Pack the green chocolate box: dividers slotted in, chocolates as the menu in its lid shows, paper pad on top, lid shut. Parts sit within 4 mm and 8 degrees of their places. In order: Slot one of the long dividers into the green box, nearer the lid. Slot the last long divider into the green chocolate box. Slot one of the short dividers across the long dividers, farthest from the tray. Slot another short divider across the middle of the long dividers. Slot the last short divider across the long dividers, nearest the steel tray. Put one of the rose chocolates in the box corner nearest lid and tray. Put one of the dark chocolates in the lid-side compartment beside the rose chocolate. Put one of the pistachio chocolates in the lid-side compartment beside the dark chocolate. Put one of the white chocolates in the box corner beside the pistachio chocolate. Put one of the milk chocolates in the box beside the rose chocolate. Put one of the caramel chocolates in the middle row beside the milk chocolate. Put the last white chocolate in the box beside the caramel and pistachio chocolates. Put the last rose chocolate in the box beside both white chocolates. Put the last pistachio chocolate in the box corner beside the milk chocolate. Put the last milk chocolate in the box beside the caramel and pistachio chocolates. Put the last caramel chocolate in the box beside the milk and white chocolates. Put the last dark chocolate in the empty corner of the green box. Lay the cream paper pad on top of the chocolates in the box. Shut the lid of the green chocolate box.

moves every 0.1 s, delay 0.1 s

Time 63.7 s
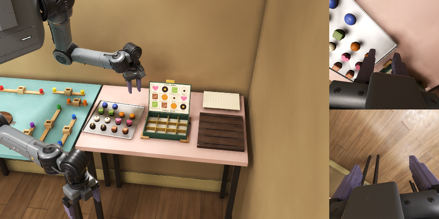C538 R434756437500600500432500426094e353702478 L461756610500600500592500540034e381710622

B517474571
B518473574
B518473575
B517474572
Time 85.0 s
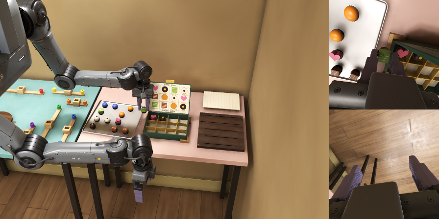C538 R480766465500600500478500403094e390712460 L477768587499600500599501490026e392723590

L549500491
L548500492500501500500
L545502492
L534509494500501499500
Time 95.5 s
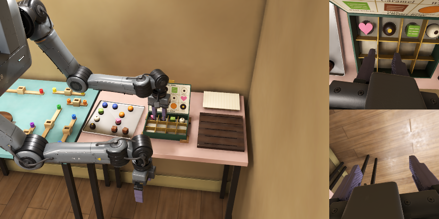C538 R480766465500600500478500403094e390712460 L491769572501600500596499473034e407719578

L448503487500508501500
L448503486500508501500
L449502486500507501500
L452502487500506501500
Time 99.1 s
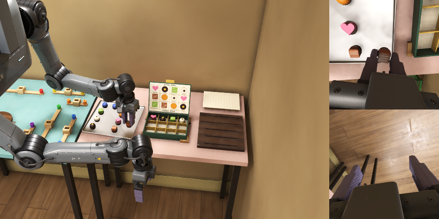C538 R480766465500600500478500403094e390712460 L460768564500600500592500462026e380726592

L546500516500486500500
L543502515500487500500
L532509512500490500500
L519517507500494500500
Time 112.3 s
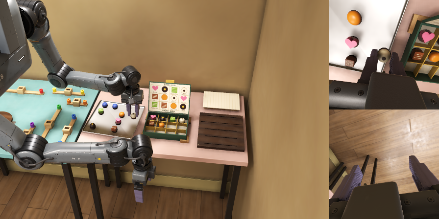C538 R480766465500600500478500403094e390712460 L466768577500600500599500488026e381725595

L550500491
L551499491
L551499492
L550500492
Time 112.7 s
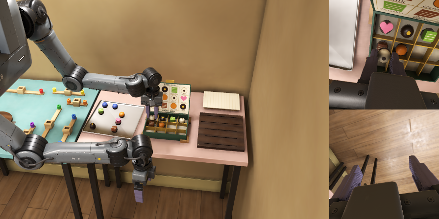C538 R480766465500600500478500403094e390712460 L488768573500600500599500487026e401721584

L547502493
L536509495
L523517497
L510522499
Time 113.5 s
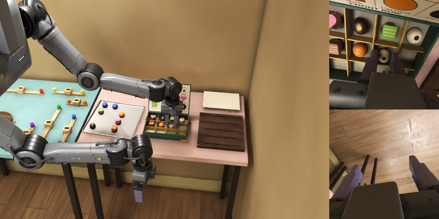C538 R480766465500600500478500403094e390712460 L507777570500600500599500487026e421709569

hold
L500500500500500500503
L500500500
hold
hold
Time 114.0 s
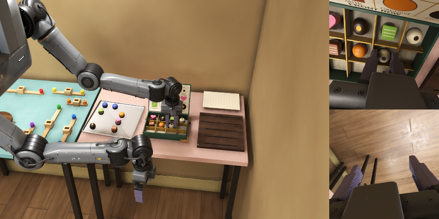C538 R480766465500600500478500403094e390712460 L508778570500600500599500487026e421709569

hold
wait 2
L499487500
L497476500
L490478502
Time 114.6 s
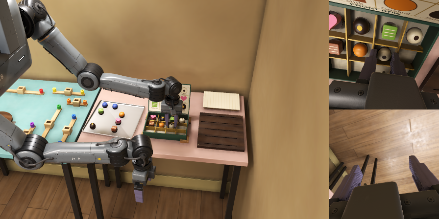C538 R480766465500600500478500403094e390712460 L507775570500600500599500487029e421709569

L479487503500501500505
L465496505500502501500
L455501505500503501500
L451502507500503500500
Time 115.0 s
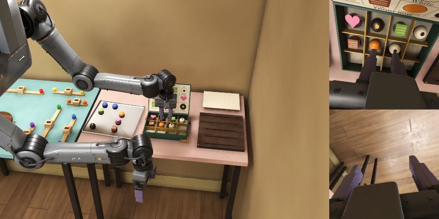C538 R481766465500600500478500403094e390712460 L499769571500600500599500486029e412716576

L450502507500503500500
L450502507500503501500
L450502507500502501500
L450502507500502501500
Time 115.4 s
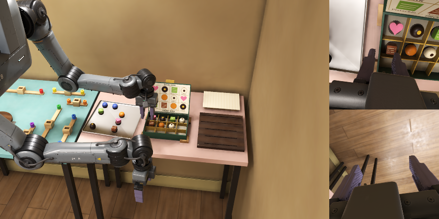C538 R480766465500600500478500403094e390712460 L477769574500600500598500481034e393724587

L450502507500503501500
L451502507500503500500
L455502506500503500500
L465502504
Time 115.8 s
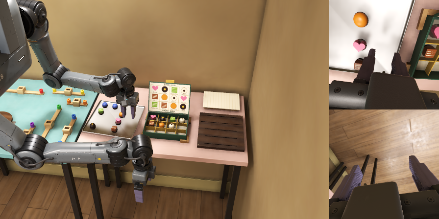C538 R480766465500600500478500403094e390712460 L455770577500600500597500477034e373725596

L478501503500501501500
L490501502
hold
L500500500
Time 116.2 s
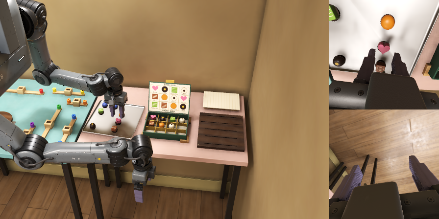C538 R480766465500600500478500403094e390712460 L444770578500600500597500475034e362724600

hold
L500501500
L500508500500501500500
L500516500
L500517500500501500500
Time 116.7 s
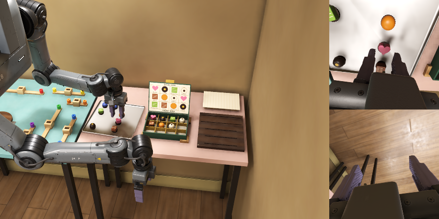C538 R481766465500600500478500403094e390712460 L444772578500600500597500475034e362725598

L500514500
L500508500
L500503500
hold
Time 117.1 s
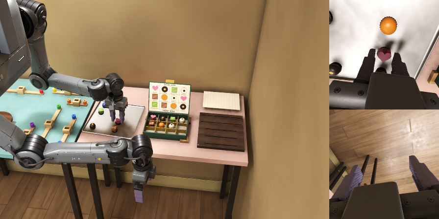C538 R480766465500600500478500403094e390712460 L444778578500600500597500474034e361726593

L500500500500500500497
L500500500500500500496
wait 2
L500500500500500500497
hold
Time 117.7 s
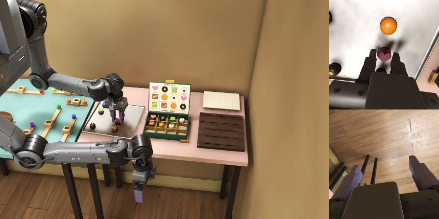C538 R480766465500600500478500403094e390712460 L444778578500600500597500474030e360726593

L500500500500500500497
hold
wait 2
L503485499
L508472499
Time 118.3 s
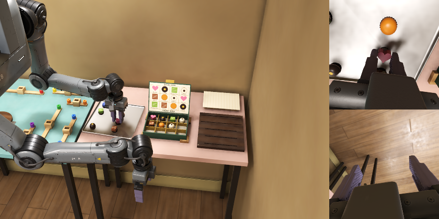C538 R480766465500600500478500403094e390712460 L444778578499600500597500474026e360726593

L520474499500499500500
L532483496500498500500
L544492493500497500500
L552498492500497500500
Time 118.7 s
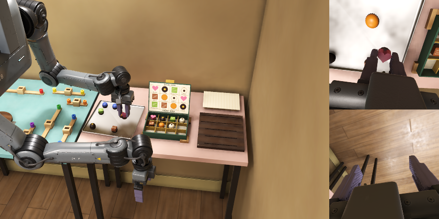C538 R480766465500600500478500403094e390712460 L454768577500600500597500476026e371725598

L555499492500497500500
L554499493500497499500
L554500493500497499500
L554500493500498500500
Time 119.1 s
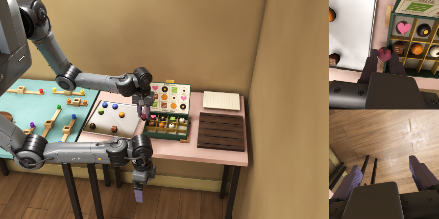C538 R481766465500600500478500403094e390712460 L478768574500600500598500481026e392724589

L555499493500498500500
L555500493500497499500
L554500493500497499500
L551502493500497499500
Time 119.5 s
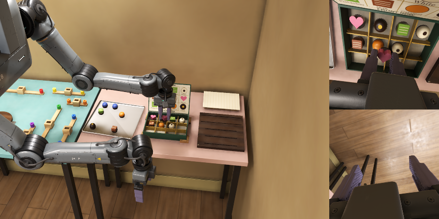C538 R481766465500600500478500403094e390712460 L502768571499600500599501485026e414715576

L541508494
L528516496500498499500
L515523499
L506524499
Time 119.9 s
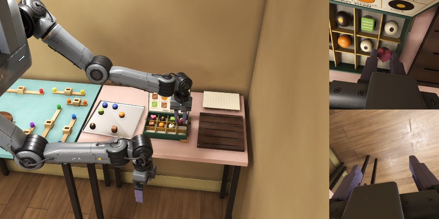C538 R481766465500600500478500403094e390712460 L518772569499600500599501488026e432699568

L501515500
hold
L500501500
L500501500
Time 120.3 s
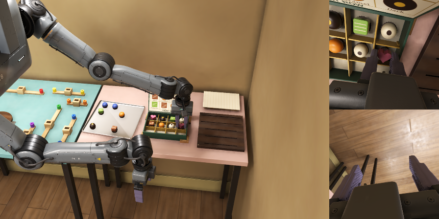C538 R480766465500600500478500403094e390712460 L519777569500600500599500488026e435695567

hold
L500500501500500500503
hold
L500500500
hold
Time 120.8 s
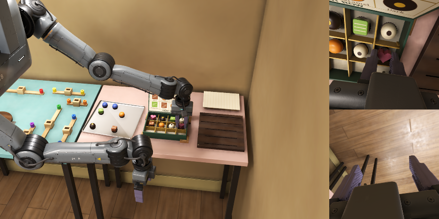C538 R480766465500600500478500403094e390712460 L519777569500600500599500488026e435696567

hold
hold
hold
L498487501
L495475502
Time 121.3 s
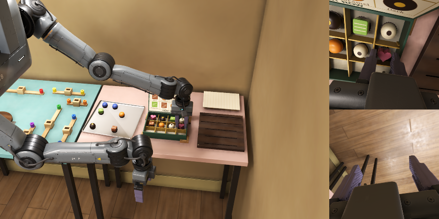C538 R480766465500600500478500403094e390712460 L519777569500600500599500488029e435696567

L486479504500499500500
L475489508501498500505
L462497512501497501500
L453500514500496501500
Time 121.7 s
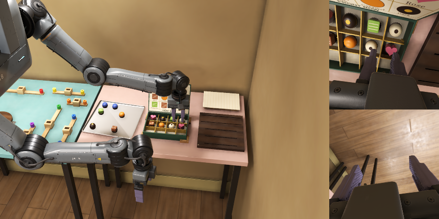C538 R481766465500600500478500403094e390712460 L513769570501600500599499489029e426705569

L449502516500496500500
L447502516500496500500
L447502515500496501500
L448502515500496501500
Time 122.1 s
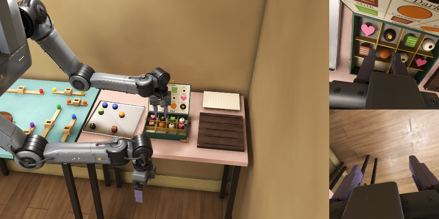C538 R480766465500600500478500403094e390712460 L492769577501600500600499495034e407719581

L449502516500496501500
L449502517500495501500
L448502517500495501500
L449502516500496501500
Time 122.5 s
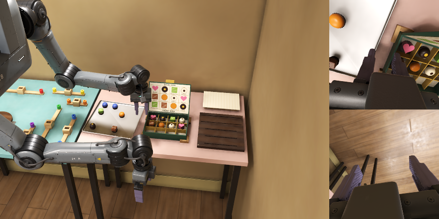C538 R480766465500600500478500403094e390712460 L470769583501600500600499502034e387724594

L449502515500496501500
L450501516500496500500
L450501516500496500500e453493516
L449502515500496501500e454491513
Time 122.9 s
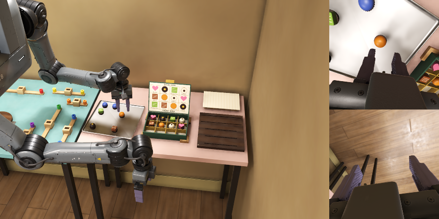C538 R481766465500600500478500403094e390712460 L447770590501600500600499508034e366724603

L451502515500496501500e454489507
L455501513500496500500
L468501510500497500500e466492492
L481501506e477496488
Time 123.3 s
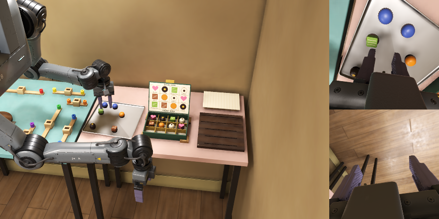C538 R480766465500600500478500403094e390712460 L425770596501600500599499514034e345719605

L492500503e488499492
L498500501e496500498
Le500500501
hold
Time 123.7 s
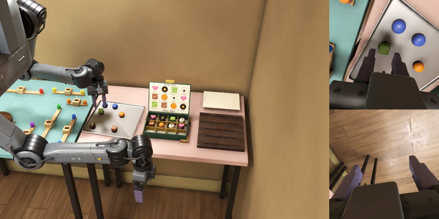C538 R480766465500600500478500403094e390712460 L420770598500600500599500515034e339719601

L500502500
L500509500
L500515501
L500517500
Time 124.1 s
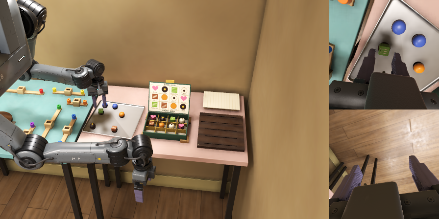C538 R480766465500600500478500403094e390712460 L420772598500600500599500515034e339719599

L500515500
L500508500
hold
hold
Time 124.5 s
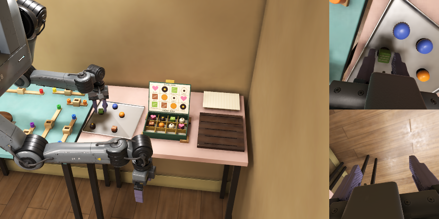C538 R480766465500600500478500403094e390712460 L420778598500600500599500515034e339721591

L500500500500500500497
L500500500500500500496
hold
hold
hold
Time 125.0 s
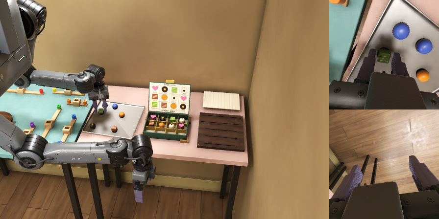C538 R480766465500600500478500403094e390712460 L420778598500600500599500515030e339721591

L500500500500500500497
hold
L500500500500500500497
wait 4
L503486499
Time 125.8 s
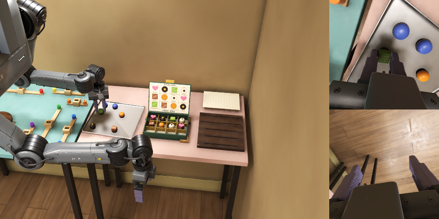C538 R480766465500600500478500403094e390712460 L420778598500600500599500515026e339721591

L507473496500501500500
L516474493500502500500
L526483485500504500500
L537492476500505500500
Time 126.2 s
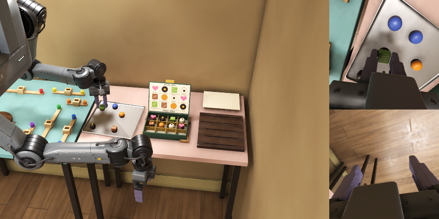C538 R480766465500600500478500403094e390712460 L424770596500600500599500514026e343719603

L544497473500505500500
L546499473499506500500
L546500473499506500500
L546500472500506500500
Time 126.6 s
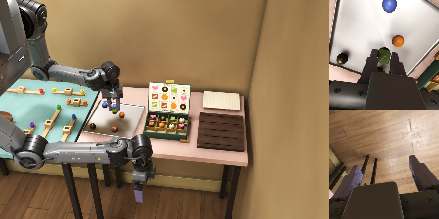C538 R481766465500600500478500403094e390712460 L442768586500600500600500506026e361723605

L546499472500506500500
L546499472499506500500
L546500472499506499500
L545500472500506499500
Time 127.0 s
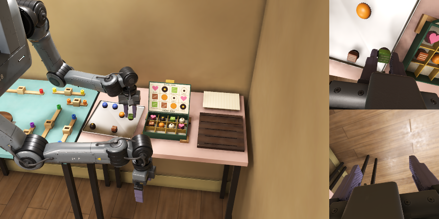C538 R480766465500600500478500403094e390712460 L462768574499600500600501497026e382725595

L543501474500505499500
L534508480500504500500
L521517487500503500500
L508522494
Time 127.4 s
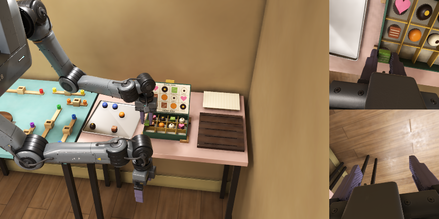C538 R481766465500600500478500403094e390712460 L481769563499600500599501489026e398722582

L500522499
L498515500
hold
hold
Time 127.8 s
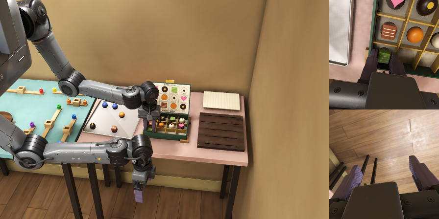C538 R480766465500600500478500403094e390712460 L482777561499600500599501488026e398722575

L500500501500500500503
hold
hold
hold
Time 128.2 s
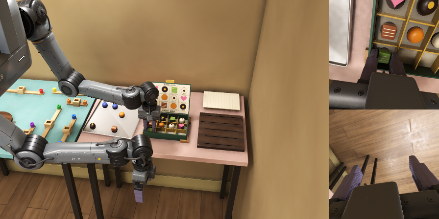C538 R480766465500600500478500403094e390712460 L483777561500600500599500488029e398722575

L500500500
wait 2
L500488500
L499476500
L491478501500501500500
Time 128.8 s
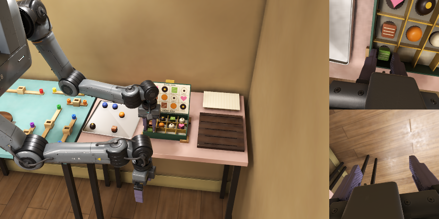C538 R480766465500600500478500403094e390712460 L482774561500600500599500488029e398722576

L480487502500502500505
L466496503500503500500
L456501504500504500500
L451503504500504500500
